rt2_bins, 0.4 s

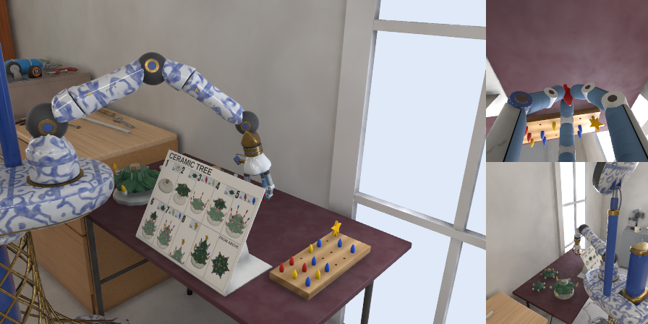R 674 -169 865, 20 -10 -97, 97 -14 22, 9, tips 0 -12 146, 12 7 146, -10 6 147. Base. Camera 82 -1369 1514, 37 85 -37, 92 -39 1

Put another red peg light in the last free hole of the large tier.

0 93 195 137 121 133 128 255 128 131 127 126 127 127 130 126 126 128 128 128
